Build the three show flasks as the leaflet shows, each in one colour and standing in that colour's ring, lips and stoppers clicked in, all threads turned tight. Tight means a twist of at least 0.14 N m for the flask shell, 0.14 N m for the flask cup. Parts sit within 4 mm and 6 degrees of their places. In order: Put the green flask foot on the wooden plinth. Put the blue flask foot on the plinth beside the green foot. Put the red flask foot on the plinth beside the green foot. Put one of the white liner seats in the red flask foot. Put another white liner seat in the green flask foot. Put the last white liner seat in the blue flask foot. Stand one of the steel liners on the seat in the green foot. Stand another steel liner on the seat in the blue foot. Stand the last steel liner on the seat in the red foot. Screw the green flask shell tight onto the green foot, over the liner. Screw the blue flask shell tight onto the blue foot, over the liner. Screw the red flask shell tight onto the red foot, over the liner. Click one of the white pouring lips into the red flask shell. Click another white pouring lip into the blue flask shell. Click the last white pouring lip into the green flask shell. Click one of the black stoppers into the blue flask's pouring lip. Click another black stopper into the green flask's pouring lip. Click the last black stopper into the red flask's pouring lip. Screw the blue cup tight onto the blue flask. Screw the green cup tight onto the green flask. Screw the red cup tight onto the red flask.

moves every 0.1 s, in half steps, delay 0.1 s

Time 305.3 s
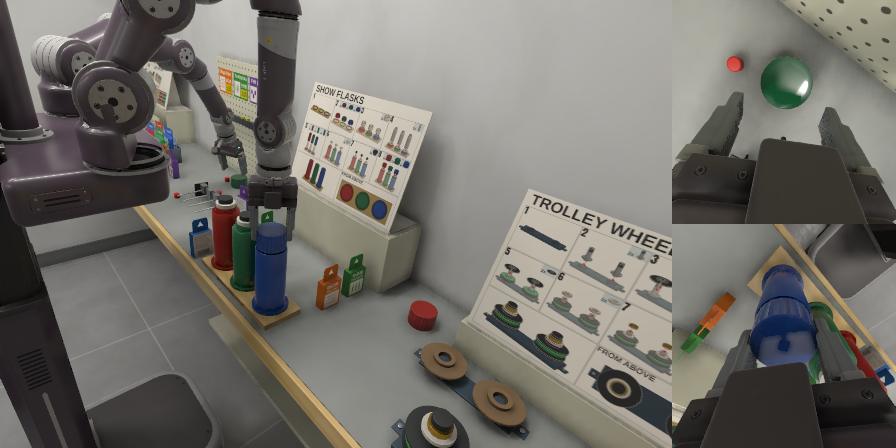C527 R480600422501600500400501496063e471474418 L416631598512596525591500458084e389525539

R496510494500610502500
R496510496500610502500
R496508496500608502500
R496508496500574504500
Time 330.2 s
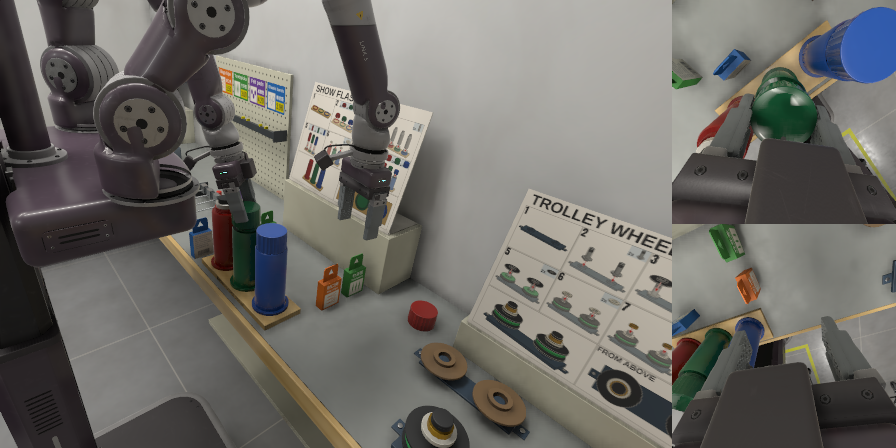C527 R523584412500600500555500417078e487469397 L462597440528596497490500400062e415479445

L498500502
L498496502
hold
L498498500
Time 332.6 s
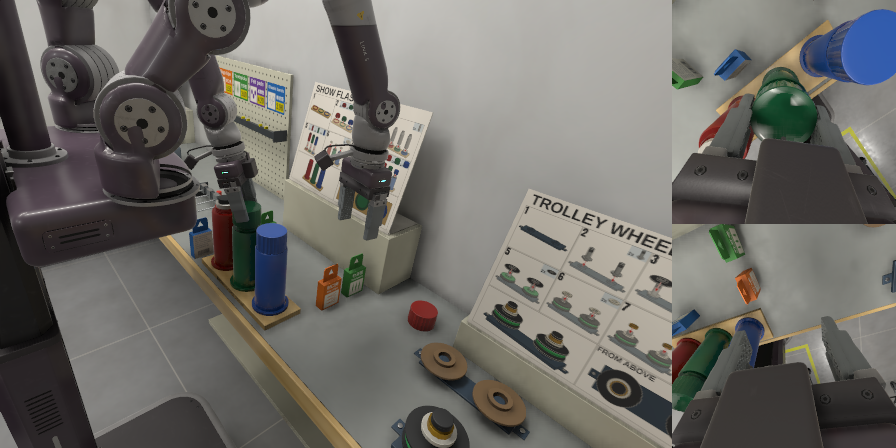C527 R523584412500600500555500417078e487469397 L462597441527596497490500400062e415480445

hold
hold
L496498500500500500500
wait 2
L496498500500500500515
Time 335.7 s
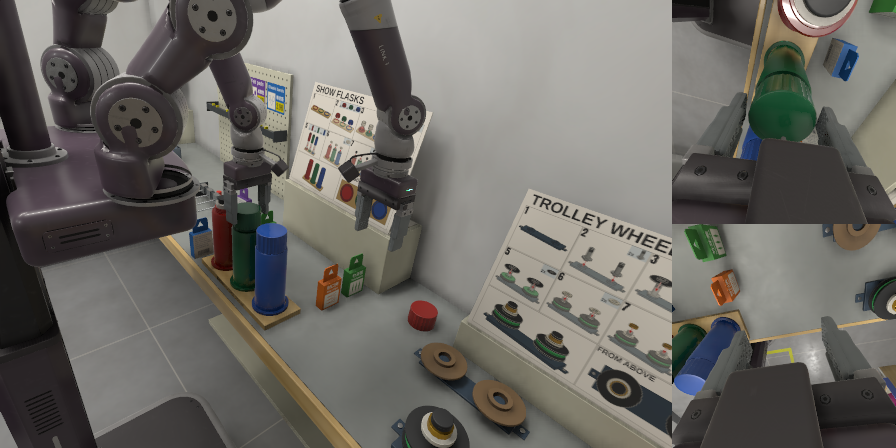C527 R532583402500600500566500425078e491471392 L463598440500600500558500581077e425482444

hold
hold
hold
L496500500500500500474
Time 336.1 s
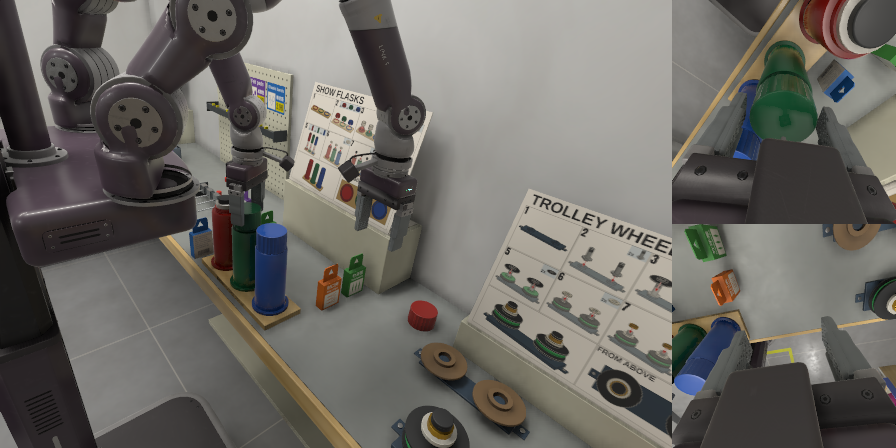C527 R532583402500600500566500425078e491471392 L462598440500600500531500595077e425482444

L494500502
L494498502500526498500
L494500502500570500500
L496504502500602500500
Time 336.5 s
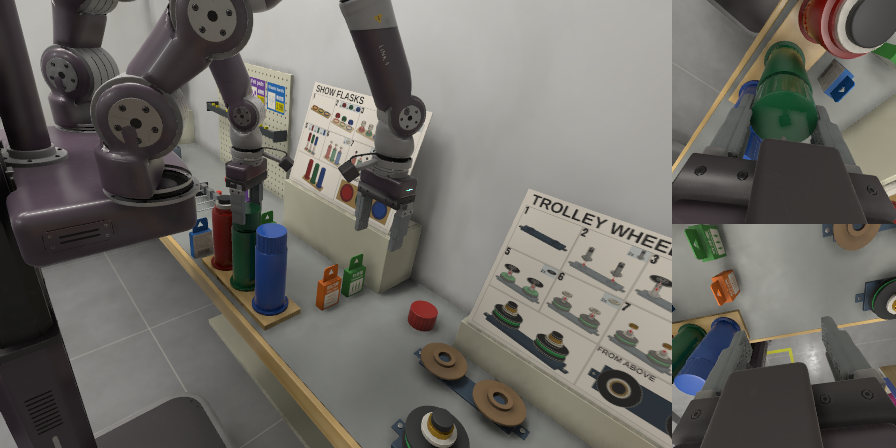C527 R532583402500600500566500425078e491471392 L462598441500600499537500593062e425482444

L496510502500614500500
L496512500500614498500
L496510502500614498500
L496510502500614500500
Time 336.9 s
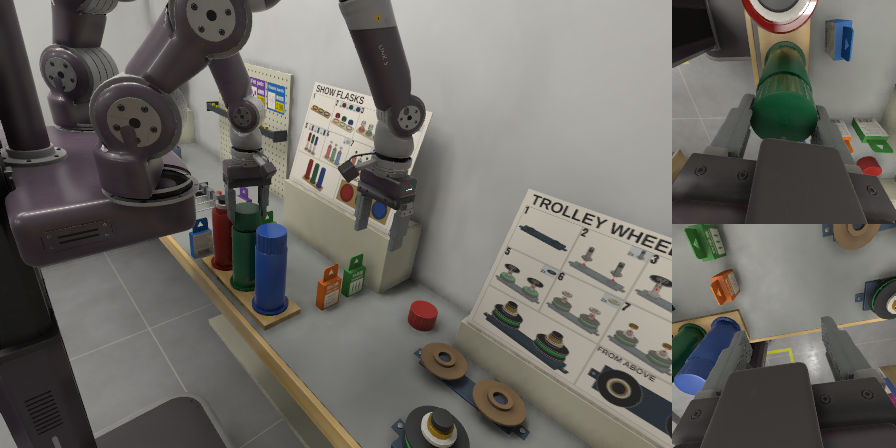C527 R532583402500600500566500425078e491471392 L462599440500600499592500539062e425482444

L498508502500614500500
L498508502500614500500
L498508502500614500500
R498498500 L498508502498614498500
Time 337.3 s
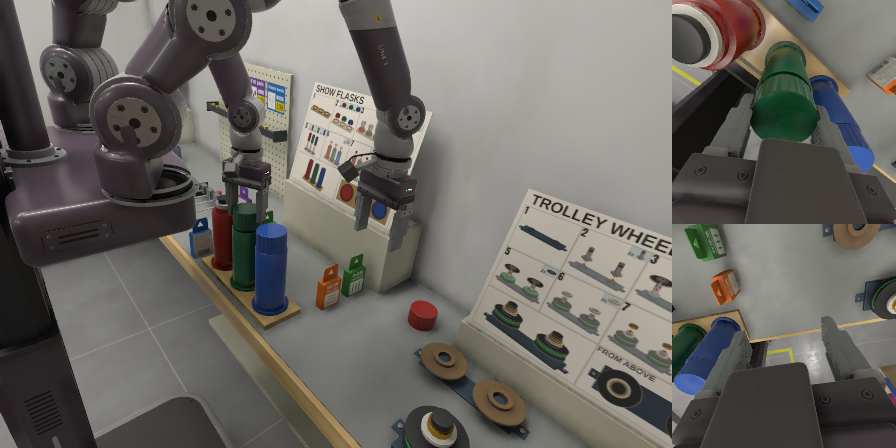C527 R532583402500600500566500425078e491471392 L462599440500600500591500459062e425482444

L498508502498616498500
L498508502498614500500
L498508500500614500500
L498508500500614500500
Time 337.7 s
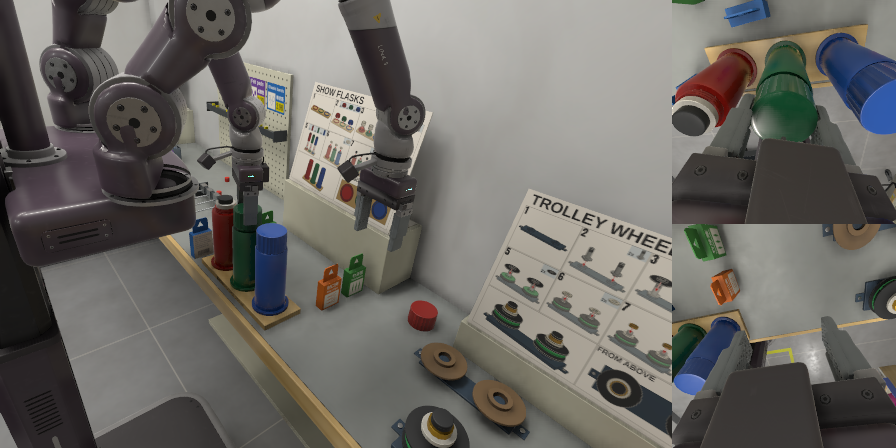C527 R532583402500600500566500425078e491471392 L462599441500600500531500405062e426482444

L498508500498614500500
L496508500498614500500
L496508500498614500500
L496508500498614500500
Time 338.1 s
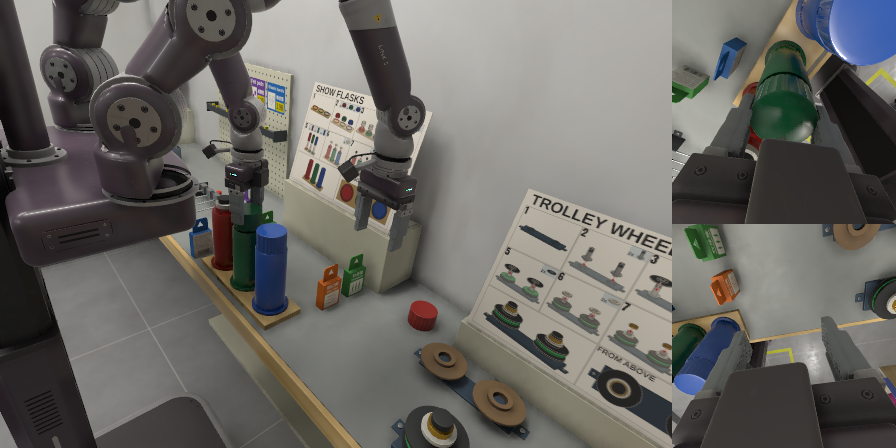C527 R532583402500600500566500425078e491471392 L462599441500600500450500413062e426482444

L498508500500614500500
L496508498500614500500
L496508498500614500500
L496508500500614502500
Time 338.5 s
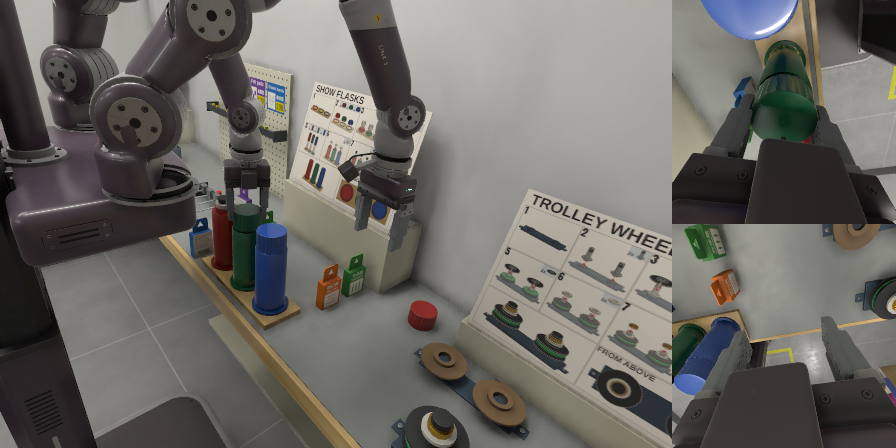C527 R532583402500600500566500425078e491471392 L462599441500600501402500478062e426482444

L496508500500616502500
L496508500500614500500
L494510500500614500500
L494508500500614500500
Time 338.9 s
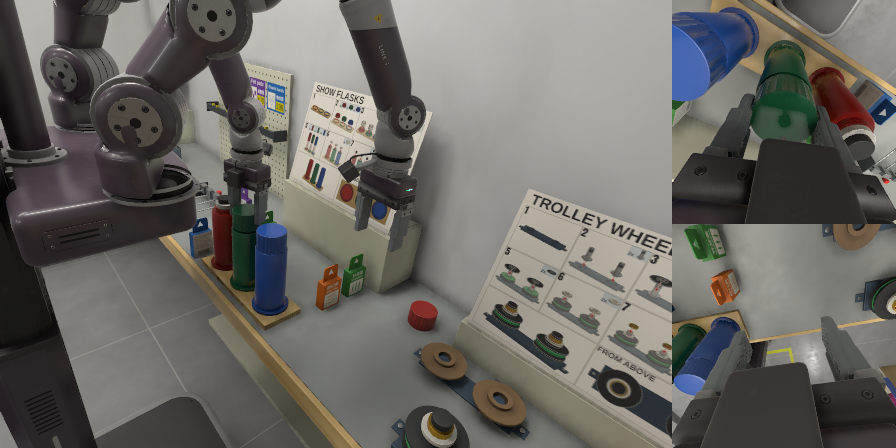C527 R532583402500600500566500425078e491471392 L462599441501600500418500558062e426482444

L496508500500616500500
L496508500500590502500
L496508500500544502500
L494508500500512500500
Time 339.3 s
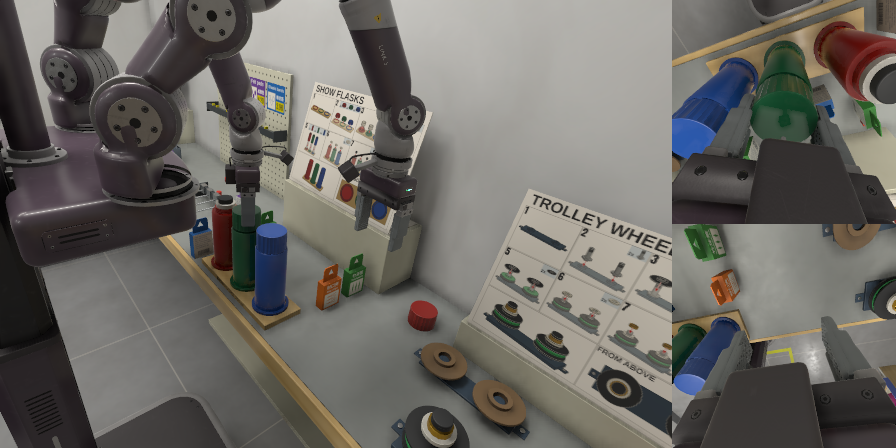C527 R532583402500600500566500425078e491471392 L462599441500600500482500598062e426482444

hold
hold
L496500500500500500516
L494500500502492500500
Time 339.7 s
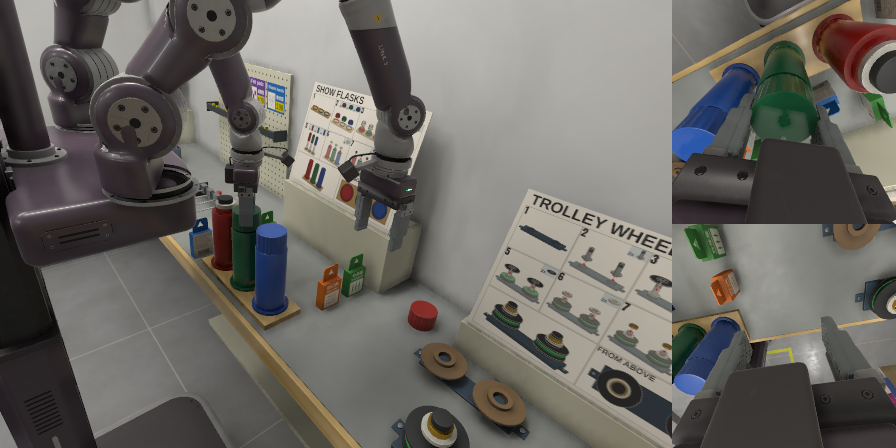C527 R532583402500600500566500425078e491471392 L462599441501600500488500599062e426482444

L494500500502456500500
L496498500500418500500
L498498500500400500500
L498498502500396500500
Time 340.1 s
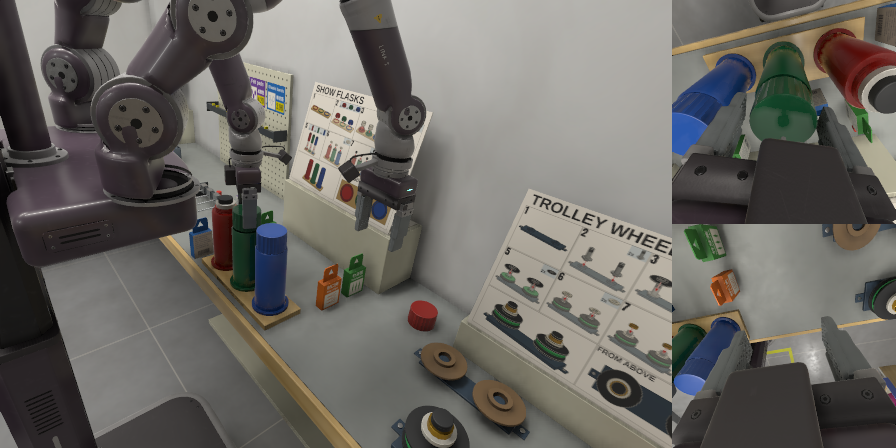C527 R532583402500600500566500425078e491470392 L462600441500600500459500591078e426482444

L498498500500396500500
L496498500500396500500
L496500500500398500500
L498500500500396500500
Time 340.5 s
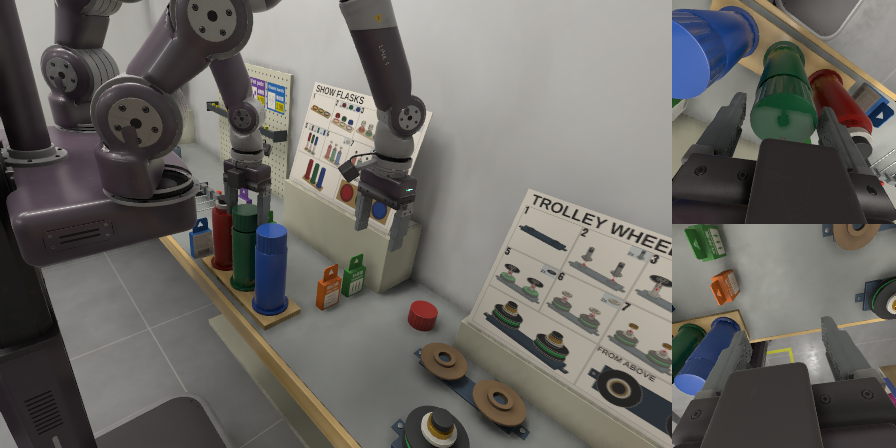C527 R532583402500600500566500425078e491470392 L462599441500600500407500538078e426482444

L498498500500396500500
L498498500502396500500
L496498500502396500500
L496500500500396500500
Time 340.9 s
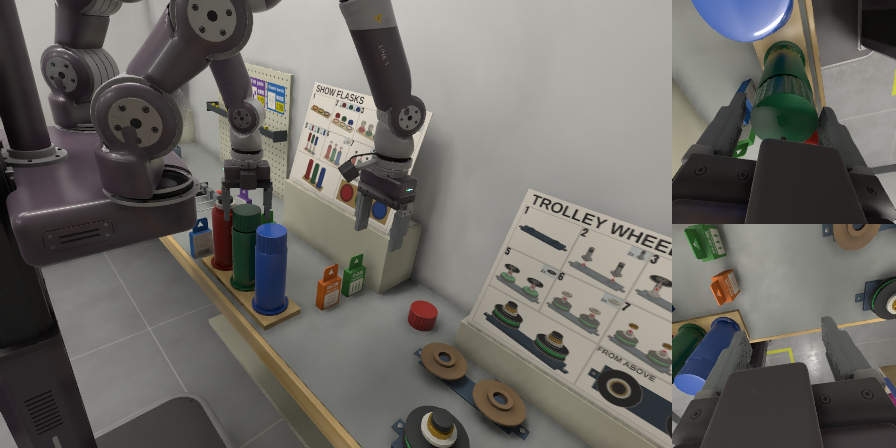C527 R532583402500600500566500425078e491470392 L462599441500600500407500464078e427482444

L498498500500396500500
L498498500500396500500
L498498500500396500500
L496500500500404500500
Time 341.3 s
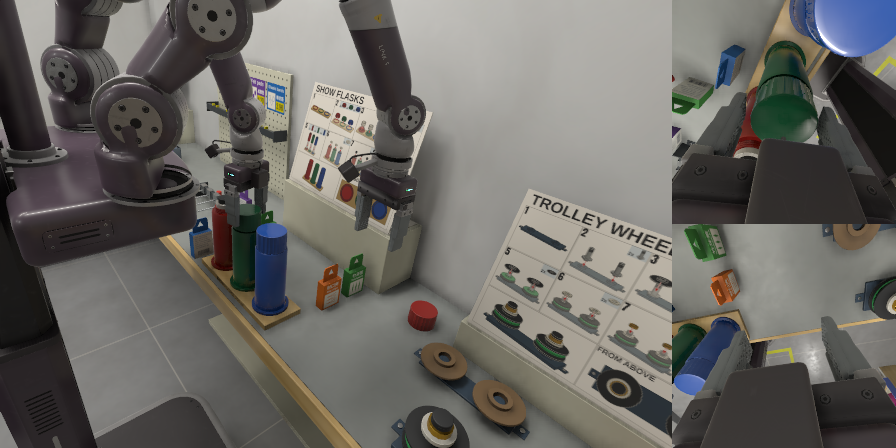C527 R532583402500600500566500425078e491470392 L462599441500600500458500409078e427482444

L496500500500438500500
hold
hold
hold
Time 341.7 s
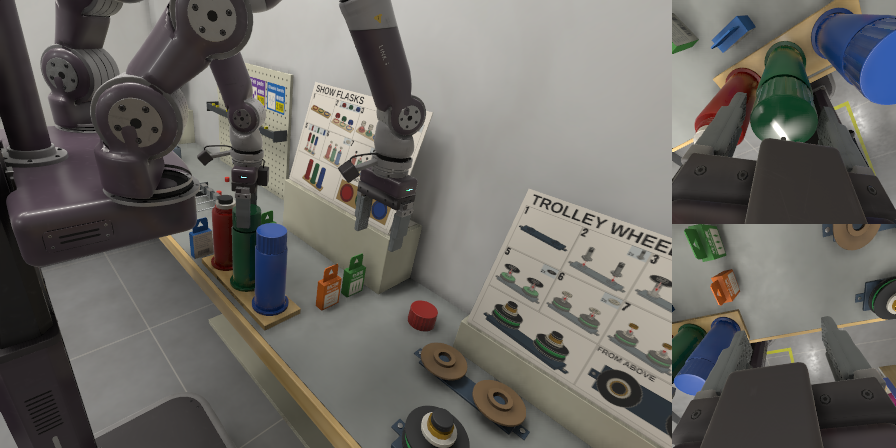C527 R532583402500600500566500425078e491470392 L462599441500600500503500400078e427482444

L498498500500524498474
L498498500500564498500
L496498500500592500500
L498500498500602500500
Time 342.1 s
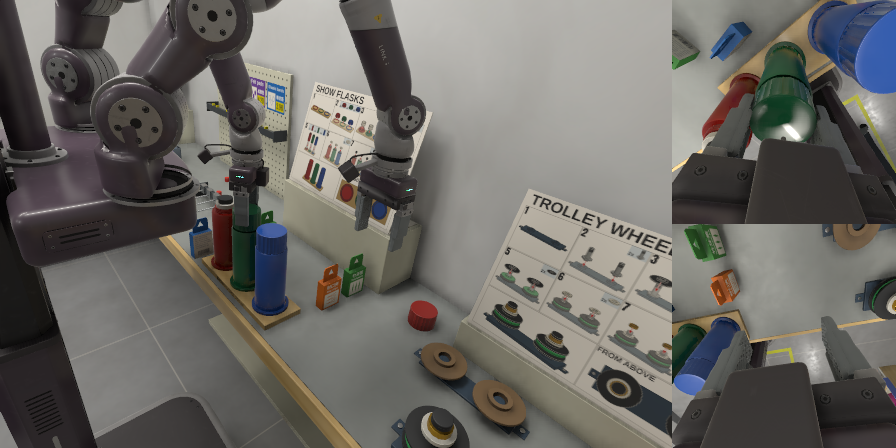C527 R532583402500600500566500425078e491470392 L462599441500600500482500402062e427482444

L498504500500604500500
L496508500500604500500
L496512500498604500500
L496510502498604500500
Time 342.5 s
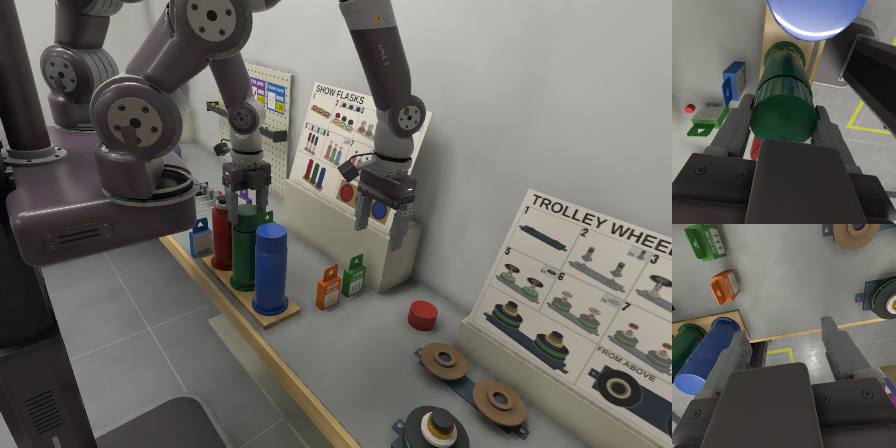C527 R532583402500600500566500425078e491470392 L462600440500600500420500440062e427482444

L496510502500604500500
L496508502500604500500
L496508502500604500500
L496508502500604500500
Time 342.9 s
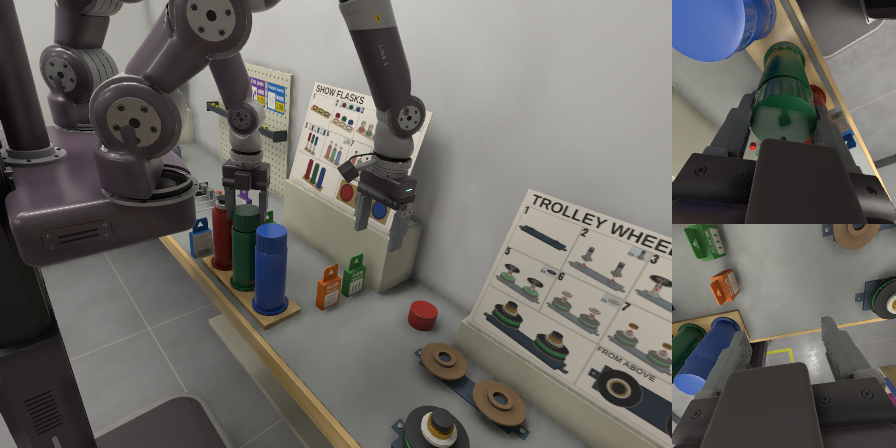C527 R532584402500600500566500425078e491471392 L462600440500600500401500512062e427482444

L496508502500602500500
L496508502500602500500
L498508502500604500500
L498508502500604500500
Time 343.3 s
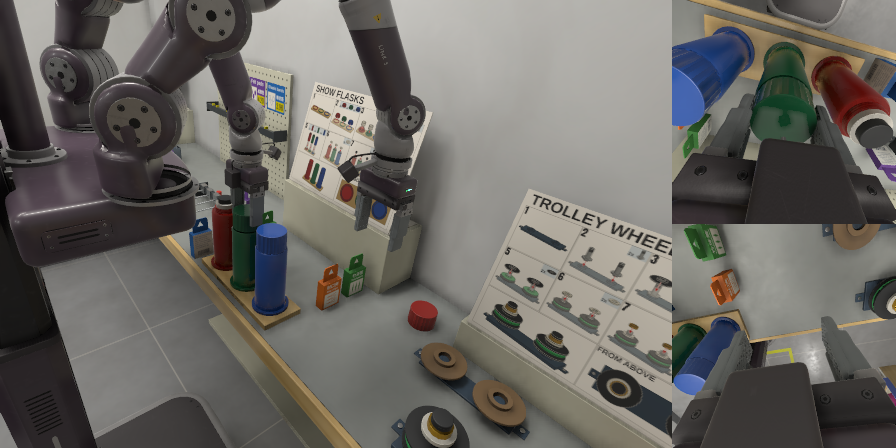C527 R532583402500600500566500425078e491471392 L462600440500600500436500577062e427482444

L498508502500582500500
L496508502500542500500
hold
hold
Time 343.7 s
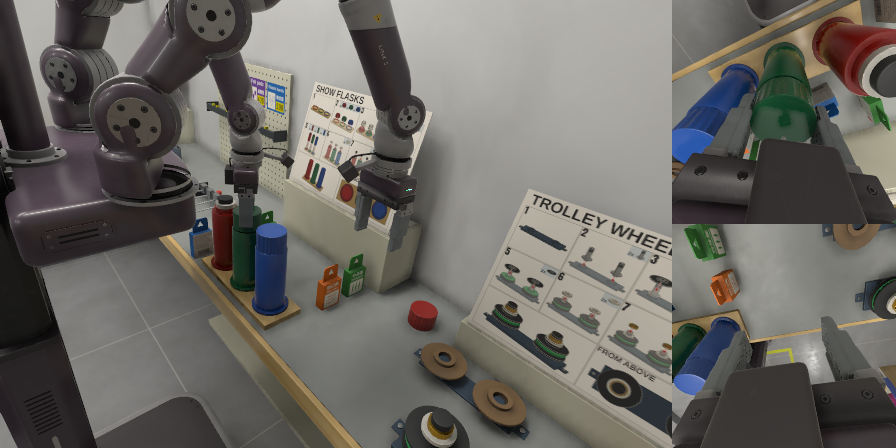C527 R532583402500600500566500425078e491471392 L462600441500600500487500599062e428482444

L498500500500500500516
L498500502502490500500
L498500502502452500500
L496498500500410500500
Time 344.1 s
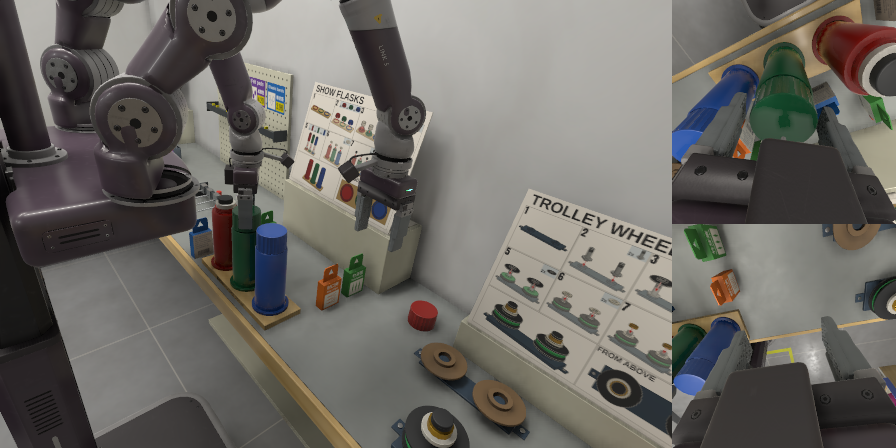C527 R532584402500600500566500425078e491471392 L462600441500600500485500599078e428482444

L496498500500390500500
L496498500500386500500
L498498500500386500500
L498498500502386500500
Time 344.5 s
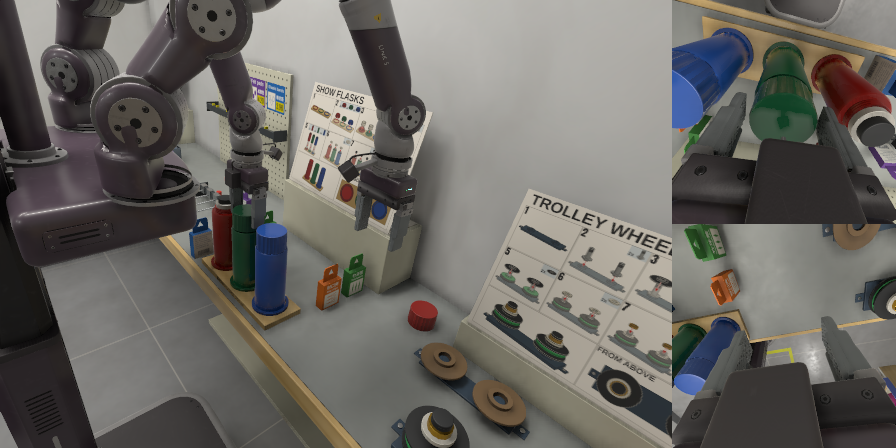C527 R532583402500600500566500425078e491470392 L462600441500600500424500565078e428482444

L498500500502386500500
L496500498500386500500
L496498500500386500500
L498498500500386500500
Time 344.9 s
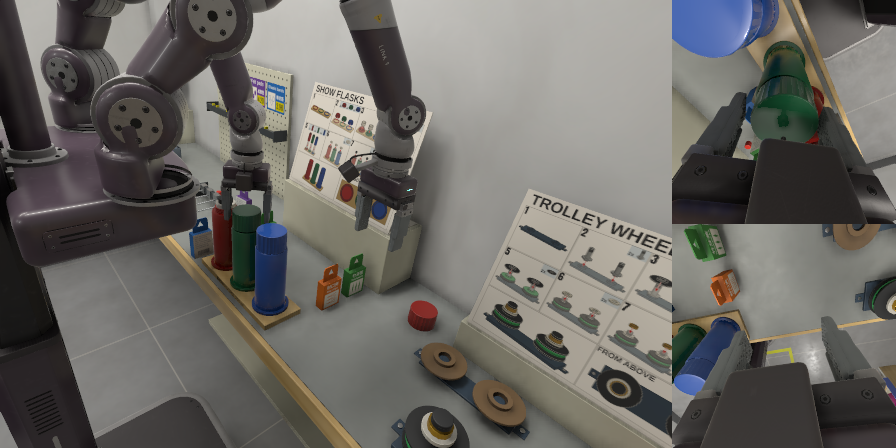C527 R532583402500600500566500425078e491470392 L462600441500600500401500487078e428482444

L498498500500386500500
L498500500500386500500
L496500500500386500500
L496498500500386500500
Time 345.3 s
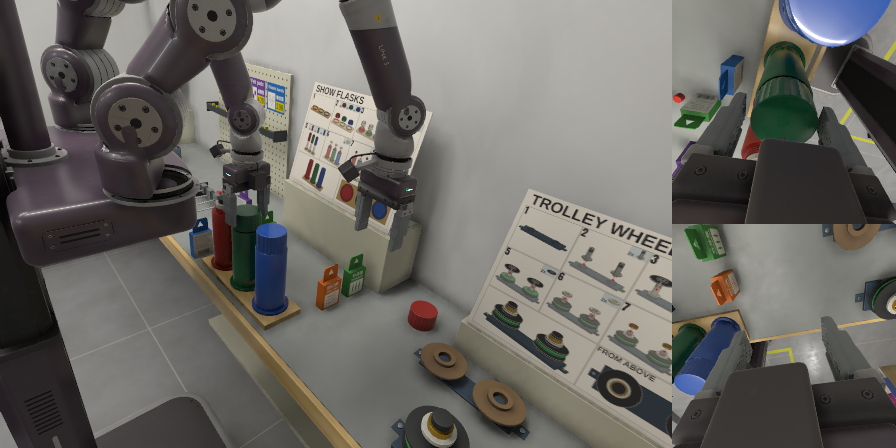C527 R532583402500600500566500425078e491470392 L462600441500600500443500418078e428482444

L498498500500386500500
L498498500500386500500
L496500500500386500500
L496500500502388500500
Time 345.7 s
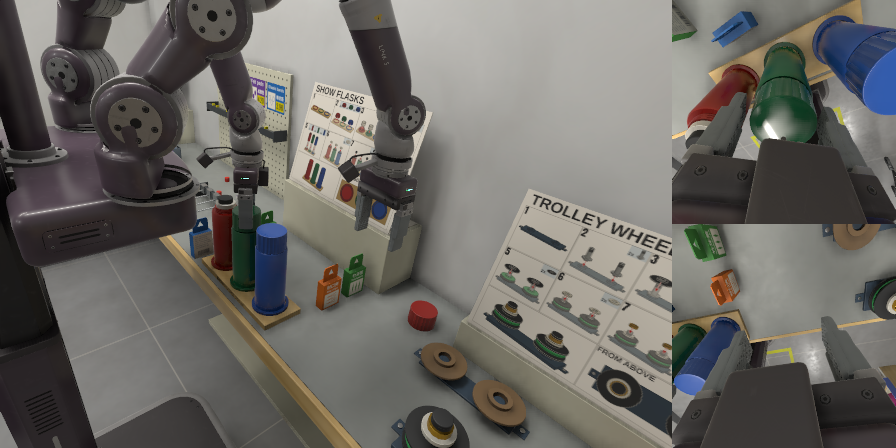C527 R532583402500600500566500425078e491470392 L462600441500600499523499403078e428482444

L496498500502386500500
L498498500500386500500
L498498500500386500500
L498498500500386500500
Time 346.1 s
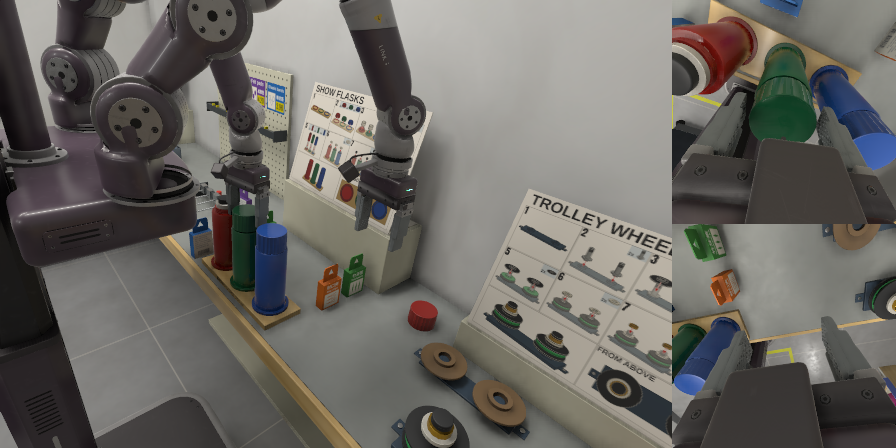C527 R532583402500600500566500425078e491470392 L462600441500600500587500451078e428482444

L498498500500386498500
L496500500500386498500
L496500500500388500500
L496498500502386500500
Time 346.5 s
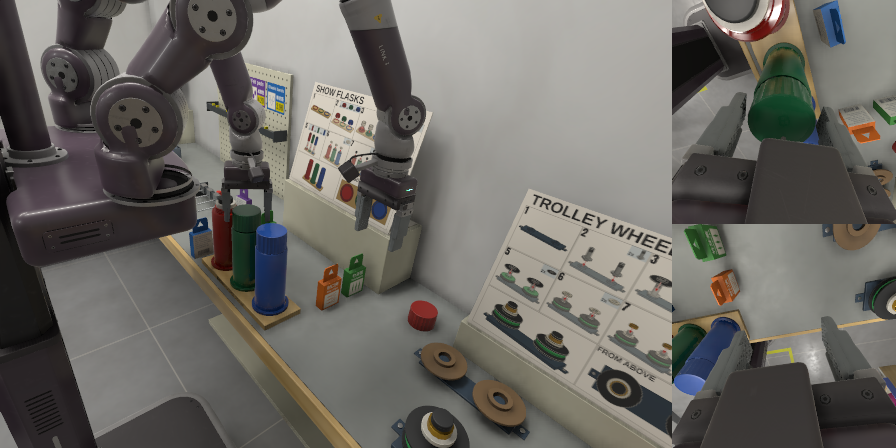C527 R532583402500600500566500425078e491470392 L462600441500600500595500532078e428482444

L498498500502386500500
L498498500500394500500
L498498500500432500500
hold
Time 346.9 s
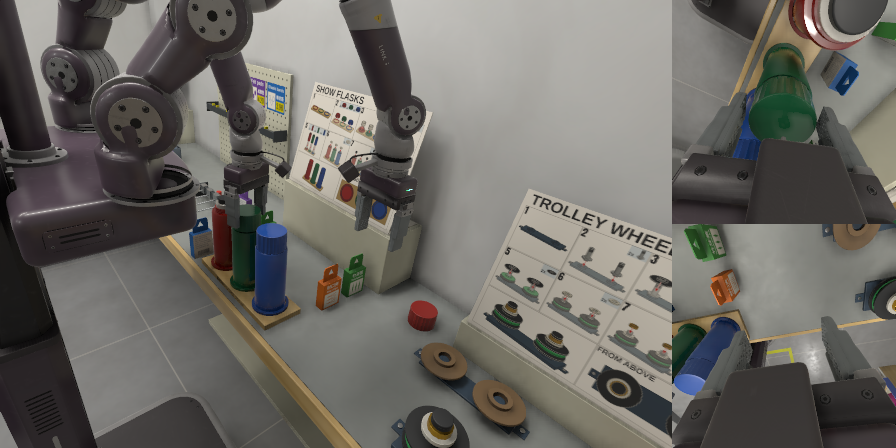C527 R532583402500600500566500425078e491471392 L462600441500600500542500591078e428482444

hold
hold
L496498500500526498473
L496498500500568498500
